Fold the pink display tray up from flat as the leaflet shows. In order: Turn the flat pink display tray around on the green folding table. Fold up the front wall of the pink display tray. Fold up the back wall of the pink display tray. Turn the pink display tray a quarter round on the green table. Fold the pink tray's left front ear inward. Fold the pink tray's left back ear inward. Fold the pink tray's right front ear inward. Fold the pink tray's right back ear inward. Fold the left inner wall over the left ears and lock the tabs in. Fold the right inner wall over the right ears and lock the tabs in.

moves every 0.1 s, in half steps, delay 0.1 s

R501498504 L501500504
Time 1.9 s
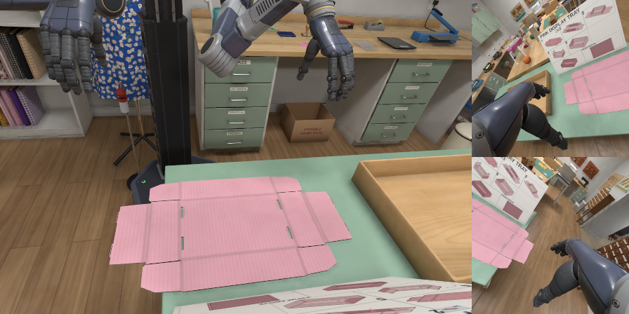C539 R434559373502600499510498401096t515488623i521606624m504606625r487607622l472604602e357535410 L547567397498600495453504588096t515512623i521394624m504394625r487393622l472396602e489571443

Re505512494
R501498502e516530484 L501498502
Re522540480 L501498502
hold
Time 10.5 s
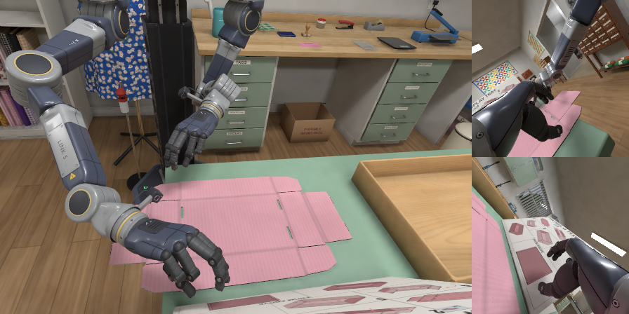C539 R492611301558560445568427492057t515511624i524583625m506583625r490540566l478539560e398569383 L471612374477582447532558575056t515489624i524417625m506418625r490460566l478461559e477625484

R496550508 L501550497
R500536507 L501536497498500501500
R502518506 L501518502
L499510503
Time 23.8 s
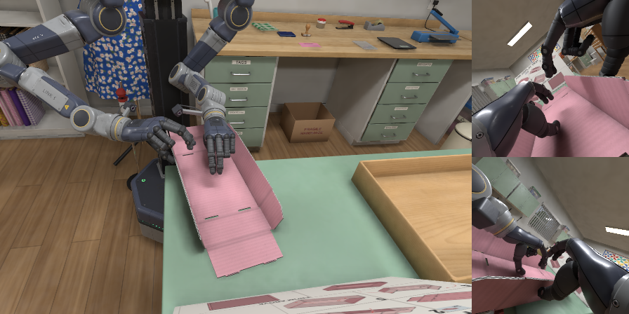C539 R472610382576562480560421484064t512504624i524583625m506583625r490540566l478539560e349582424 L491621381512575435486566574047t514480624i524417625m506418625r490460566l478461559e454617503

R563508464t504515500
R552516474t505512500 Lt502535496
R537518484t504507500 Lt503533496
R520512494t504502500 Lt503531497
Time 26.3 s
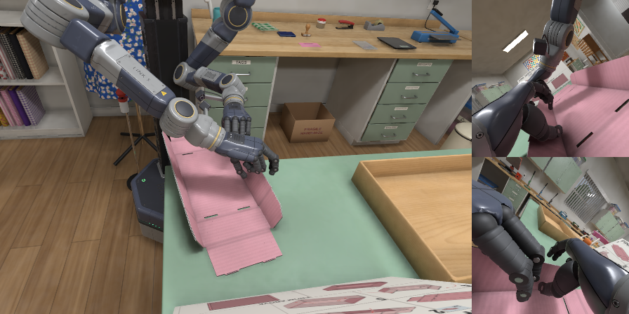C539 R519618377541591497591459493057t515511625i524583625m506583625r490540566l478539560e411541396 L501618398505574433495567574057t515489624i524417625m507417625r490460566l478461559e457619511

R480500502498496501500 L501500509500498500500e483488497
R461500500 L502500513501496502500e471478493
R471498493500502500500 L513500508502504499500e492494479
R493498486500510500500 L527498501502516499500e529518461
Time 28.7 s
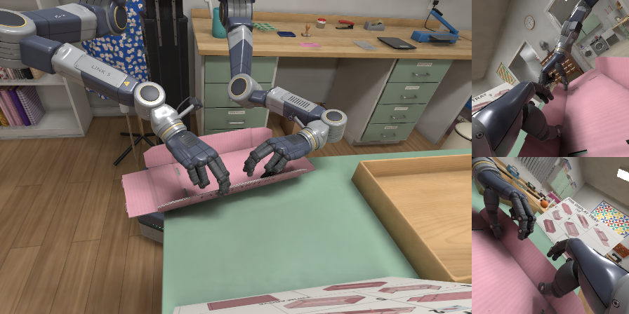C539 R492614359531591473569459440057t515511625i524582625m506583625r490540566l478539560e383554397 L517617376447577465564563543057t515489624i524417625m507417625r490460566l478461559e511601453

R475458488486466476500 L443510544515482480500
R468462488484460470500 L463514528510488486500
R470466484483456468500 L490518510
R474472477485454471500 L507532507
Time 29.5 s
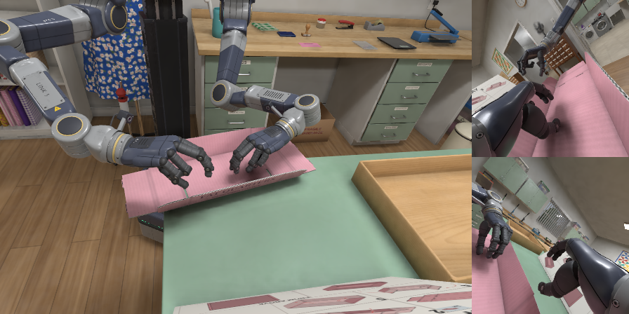C539 R482600348572569494569428495057t515511625i524582625m506583625r490540566l478539560e375561400 L511623384461586467566551555044t516476623i524417625m507417625r490460566l478461559e497611461

R480516460499470496500 Lt498520502
R479522463501476497500 Lt497522502
R482524471502484499500 Lt497525501
R487524482 Lt496527501
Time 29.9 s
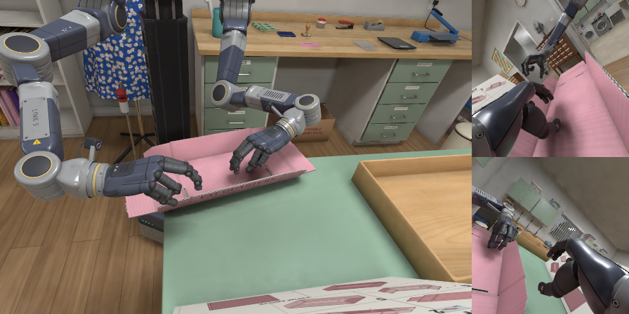C539 R478603341574567507567426507057t515511625i524582625m506583625r490540566l478539560e387566397 L511622384461586467566551555045t517477623i524417625m507417625r490460566l478461559e497611461

R493518490500498500500 Lt496529500
Lt496530500
Lt496532499
Lt496532498
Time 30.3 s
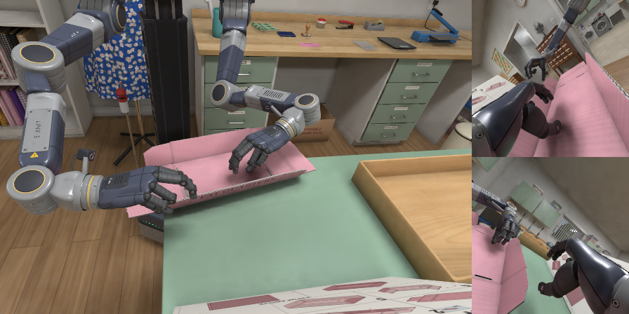C539 R476607340574567509566426508057t515511625i524582625m506583625r490540566l478539560e394570396 L510622384461586467566551555048t516480624i524417625m507417625r490460566l478461559e497611461

Lt496533497
Lt496534497
Lt496534496
R504500499
Lt496532496
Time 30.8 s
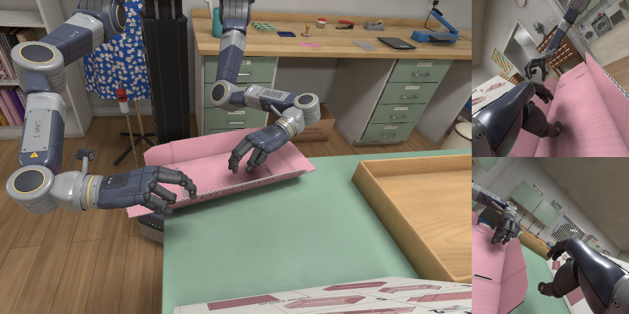C539 R476606340574567508567426508057t515511625i524582625m506583625r490540566l478539560e394570396 L510621383461586467566551555050t516482624i524417625m507417625r490460566l478461559e497611461

R504500499 Lt497530497
Lt497527497
Lt497525498
Lt498523498
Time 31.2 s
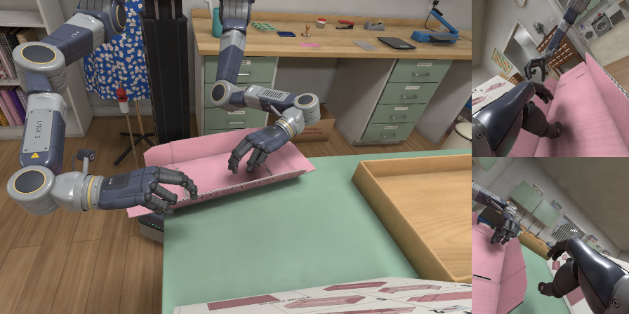C539 R477607339574567508567426508057t515511625i524582625m506583625r490540566l478539560e395570396 L510622383461586467566551555051t516483623i524417625m507417625r490460566l478461559e497611461

Lt498521499
R499506506 Lt499519499
R490536524500502500500
R482560544500504500500
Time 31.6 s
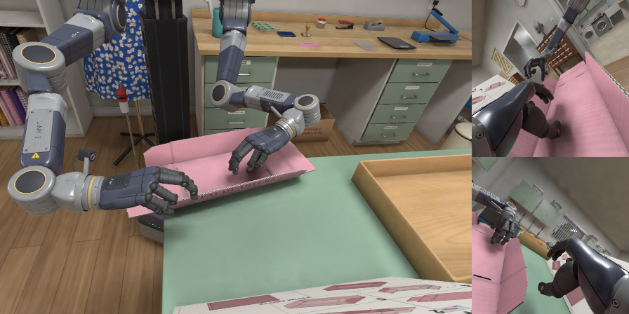C539 R476608340574567508567426508057t515511625i524582625m506583625r490540566l478539560e391571397 L510623384461586467566551555049t516481621i524417625m507417625r490460566l478461559e497611461

R474542561
R477512572
R493488578
R513478579
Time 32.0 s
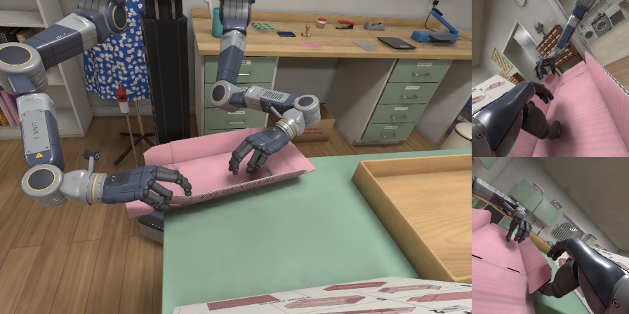C539 R472616351574567507567426507057t514511625i524582625m506583625r490540566l478539560e377572401 L510623384461586467566551555049t516481620i524417625m507417625r490460566l478461559e497611461

R536482570
R556488556t502501499
R567496537
R570504520t502501500
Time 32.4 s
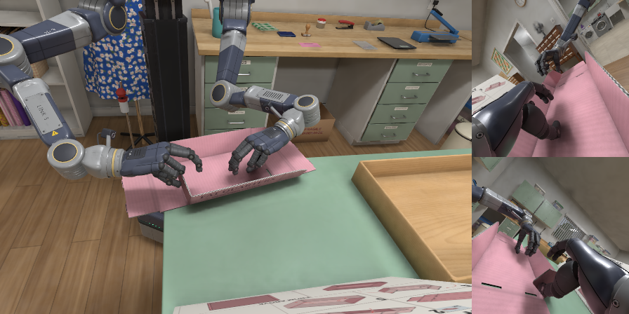C539 R480612367574567507567426507058t514510624i524582625m506583625r490540566l478539560e371571403 L510623384461586467566551555049t516481620i524417625m507417625r490460566l478461559e497611461

R563510503t502501500
R554512490
R540510487
R525508487t500501500
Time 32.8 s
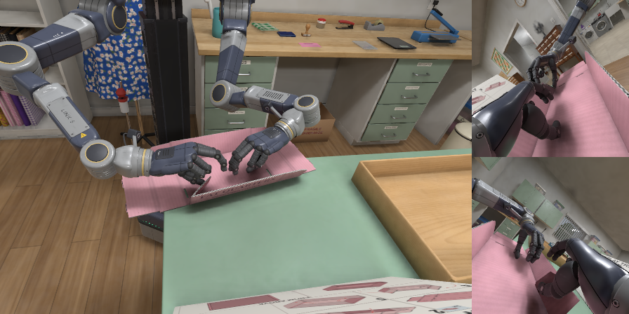C539 R492614367574567507567426507057t516511624i524582625m506583625r490540566l478539560e381573400 L510623384461586467566551555049t516481620i524417625m507417625r490460566l478461559e497611461

R513506491
Rt499501500
R501500502
R493496505t498501501
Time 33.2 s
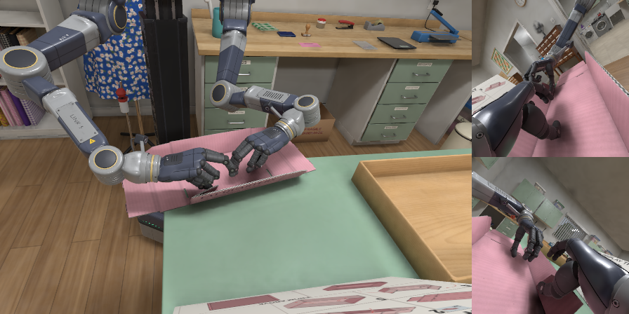C539 R495615365574567507567426507057t517511624i524582625m506583625r490540566l478539560e383574399 L510623384461586467566551555049t516481620i524417625m507417625r490460566l478461559e497611461

R468488520e462484509
R434480531 Lt499520501
R392480534t499500500 Lt499520501
R363484534t500499500
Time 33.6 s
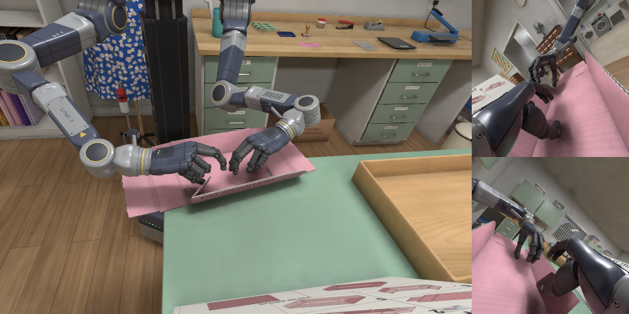C539 R484612370574567507567426507056t515512625i524582625m506583625r490540566l478539560e368570404 L510623384461586467566551555049t516481620i524417625m507417625r490460566l478461559e497611461

R357480533
R367482536
R391494554e426472568
R421508572
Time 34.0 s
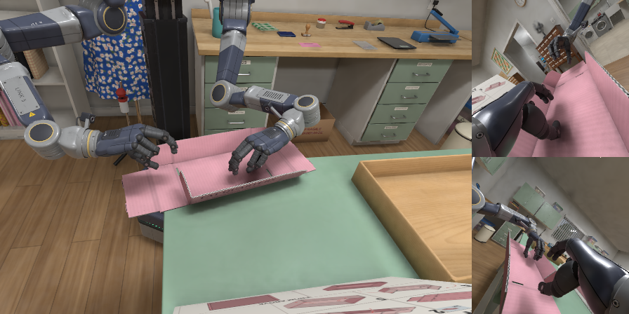C539 R454608378574567506567426507057t515511625i524582625m506583625r490540566l478539560e347564420 L510623384461586467566551555049t516481620i524417625m507417625r490460566l478461559e497612461

R466522570
R503532554
R534532532
R546526510
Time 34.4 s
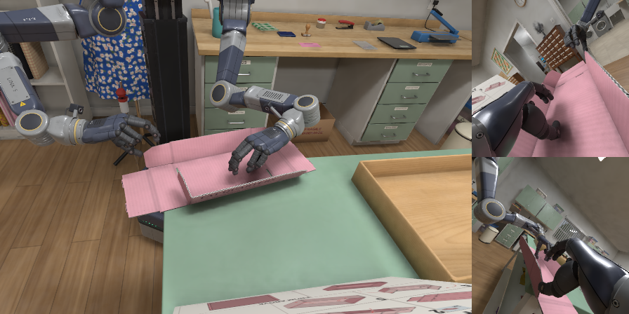C539 R448613390574567507567426507057t515511625i524582625m506583625r490540566l478539560e342565427 L510623384461586467566551555049t516481620i524417625m507417625r490460566l478461559e497612461

R541512479 Lt500520501
R536498453
R546484451t500500499
R563476461
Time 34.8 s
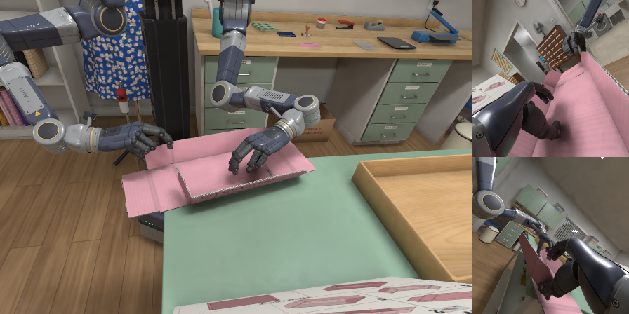C539 R458615385574567508567426507057t516511625i524582625m506583625r490540566l478539560e350569418 L510623383461586467566551555049t516481620i524417625m507417625r490460566l478461559e497612461

R575478482t498500499
R577486502t498501500
R570496524
R559504539t499502500
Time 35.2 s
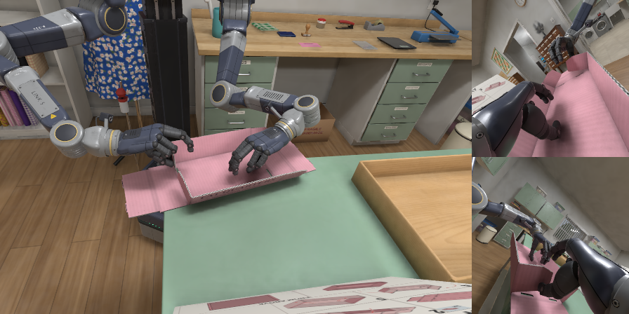C539 R473612382574567508567426507058t515509624i524582625m506583625r490540566l478539560e359570411 L510623383461586467566551555049t516481619i524417625m507417625r490460566l478461559e497612461

R544510545 Lt500519502
R530512547t500502500
R516512540t501502500
R507508527
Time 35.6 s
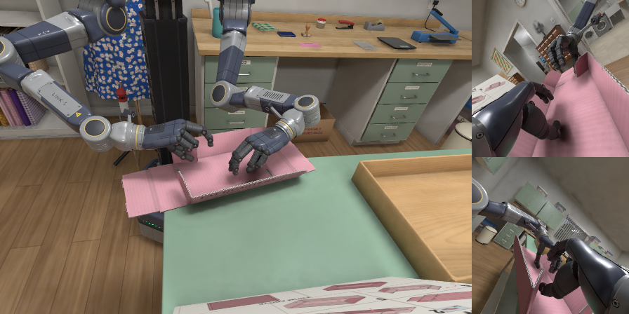C539 R482614392574567507567426507057t513511624i524582625m506583625r490540566l478539560e360575411 L510623384461586467566551555049t516481620i524417625m507417625r490460566l478461559e497612461

R503506515t502501500 Lt501520501
R502504506
hold
R501494494t501500501
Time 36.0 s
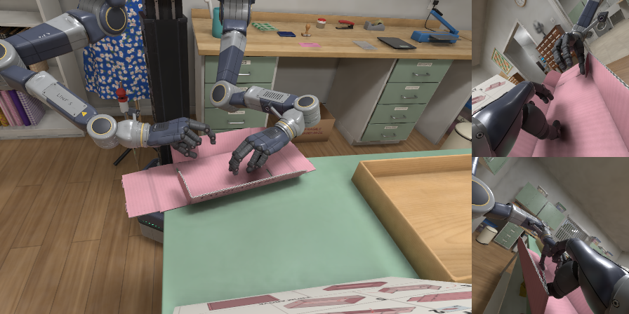C539 R482615394574567507567426507056t515512624i524582625m506583625r490540566l478539560e360576411 L510623383461586467566551555049t517481620i524417625m507417625r490460566l478461559e497612461

R503476469
R510462444501506502500t501499501
R528468432502532510500t501499500
R545480428502558520500t500499499
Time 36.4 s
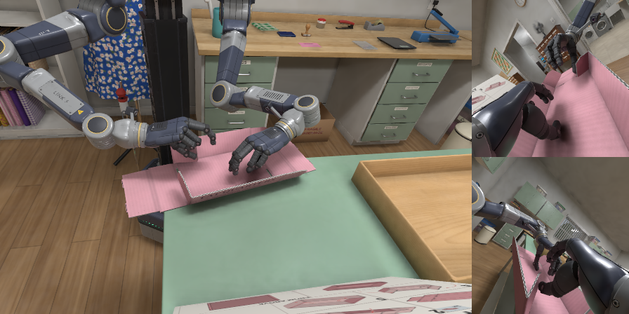C539 R484610385573568504568427503056t515511625i524582625m506583625r490540566l478539560e362570408 L510623383461586467566551555049t517481620i524417625m507417625r490460566l478461559e497612461

R546488429504568527500
R543494432507570527500
R538500432510570525500
R532504441509564520500
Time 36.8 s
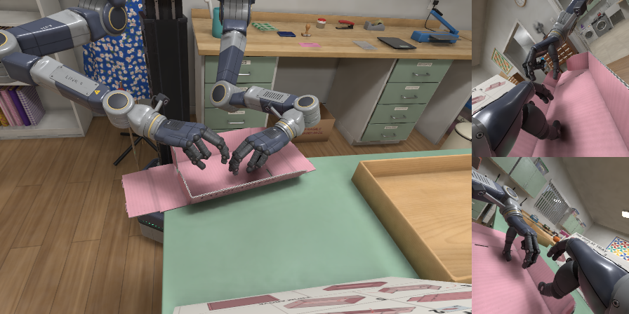C539 R492608369553581476573441464057t515511624i524582625m506583625r490540566l478539560e373567402 L510623383461586467566551555049t517481620i524417625m507417625r490460566l478461559e497612461

R516502467505540514500
hold
hold
R501500502
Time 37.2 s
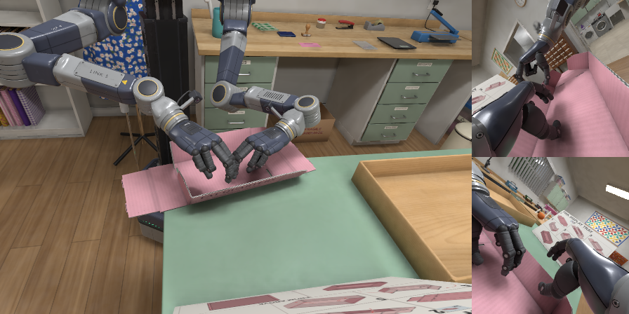C539 R495608362540586468566449446057t515511624i524582625m506583625r490540566l478539560e379567399 L510623383461586467566551555049t517481620i524417625m507417625r490460566l478461559e497612461

R505506497502504503500
R510524479511518512500
R512540468519530521500
R507546483519526521500
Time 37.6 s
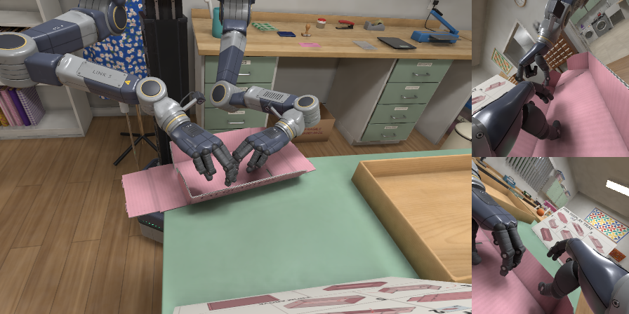C539 R495611360535588468565453440057t515511624i524582625m506583625r490540566l478539560e383565398 L510623383461586467566551555049t517481620i524417625m507417625r490460566l478461559e497612461

R499544503511512512500
R491528518495498496500
R488510528481486484500
R485500535477482477500
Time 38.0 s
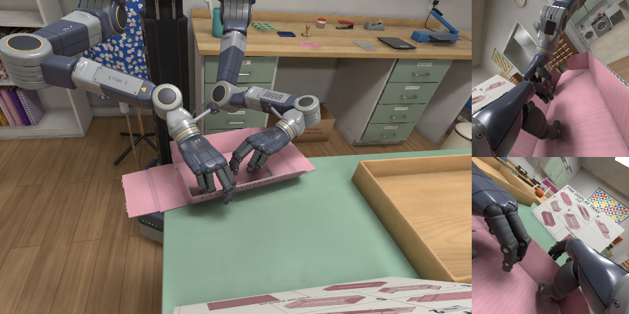C539 R495620359525593472561462430057t515511624i524582625m506583625r490540566l478539560e388567396 L510623383461586467566551555049t517481619i524417625m507417625r490460566l478461559e497612461

R486504536477484477500 L496510505
R492522527485490486500 L492480506501502502500
R497538514e490548524 L495444506498502504500
R500536507 L528416498491500511500t500508501
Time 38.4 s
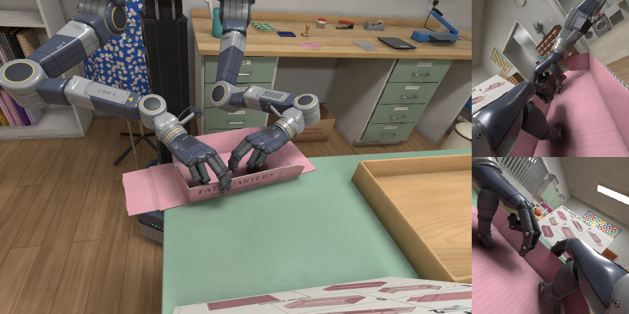C539 R492621366542582462561443444055t514515623i524585625m506583625r490540566l478539560e377585405 L509619384461586468567551555064t517496621i524417625m507417625r490460566l478461559e496610460

Rt501493502i500496500 L565412489486498519500t498494503
Rt502490502 L586434480483496521500t498490503
Rt502488502i500494500 L591458476483496521500t498491502
Rt502486502i500493500 L594478478485496517500e570454478
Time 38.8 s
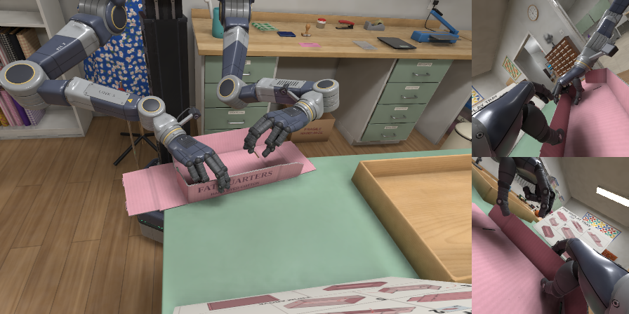C539 R492622366541582461561443445050t514519623i524586625m506583625r490540566l478539560e377585405 L520604382452578460560563550062t516494624i524417625m507417625r490460566l478461559e504603454

Rt502484501 L594492481487496514500
Rt503482501i500492500 L586514487491496508500t500499500
Rt503480501 L575532492495498506500
Rt503479501 L548532496
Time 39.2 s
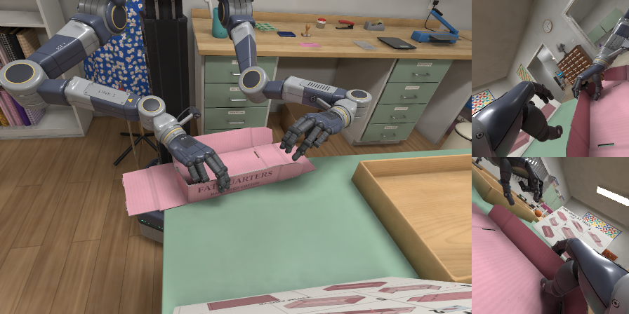C539 R492621366541583462561444444050t514519624i523584625m506583625r490540566l478539560e377585405 L541603377445568451550574545058t515490624i524417625m507417625r490460566l478461559e525593452

Rt504478501i500493501 L523524498
Rt504476500i501493501 L506512498
Rt505475499
Rt505474499
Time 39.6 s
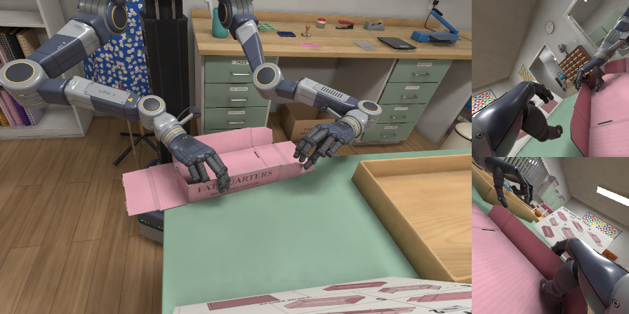C539 R492621366541583462561444444049t514518624i524582626m506583625r490540566l478539560e377584405 L546606377444567451550575544057t515489624i524417625m507417625r490460566l478461559e529592453

Rt505473499
Rt505472498
Rt505471498i499496500
Rt505471497i499496499 L502502499
Rt505471497i499497499r501501501 L502502496
Rt502490501i499495500m500497500r500501500l501500499
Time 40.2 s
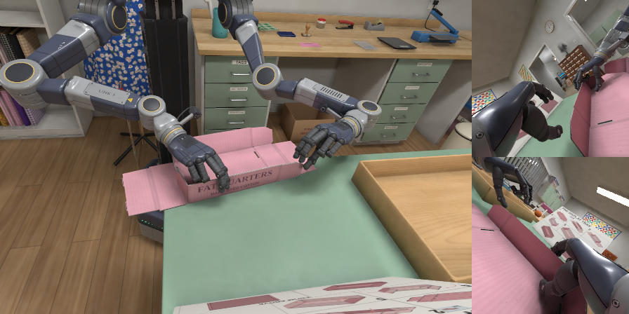C539 R492621366541583461561444445051t515516624i524580625m506583625r490540566l478539560e377584405 L546607377444567451550574545057t515489624i524417625m507417625r490460566l478461559e529592453

Rt501504501i499492500m500493499r500500497l501500498
Rt502515499i499487499m500489498l501500497
Rt502516498i499486498m500490498r500500497
Rt500491500i501503500m500506501r500499501l500500502 L502504499
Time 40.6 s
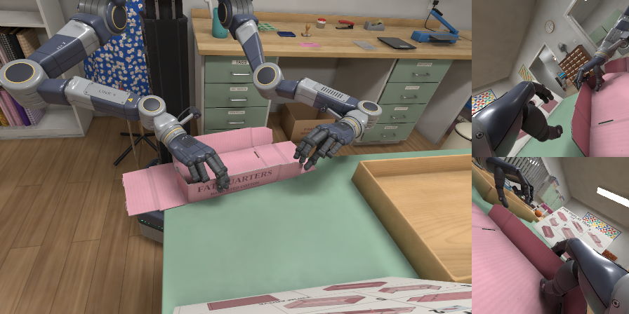C539 R492621366541582460561443445038t516524624i523578625m506575624r490541564l479539557e377585405 L546607377444567451550574545057t515489624i524417625m507417625r490460566l478461559e529592453

Ri501506500l500500502 L498526504
Ri501507500r500499502 L491554511
Rt500490500r500498501l500500501 L481554528
Rt500488501r500497501 L474530550499502498500
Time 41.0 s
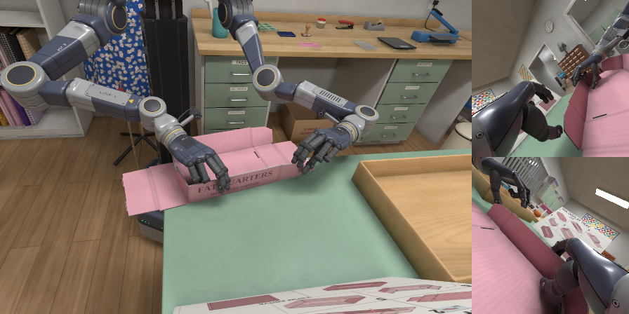C539 R492622366541582460561443445048t515520623i524585625m506582625r490542566l479539559e377586405 L545614378444567451550574545057t515489624i524417625m507417625r490460566l478461559e526597455

Rt500486501 L459508557
Rt500484501i501498501 L442498553500500500500
R502528503504498499500t500482501i501497501 L428496533
Rt500480501i500496501r500498498 L422498510
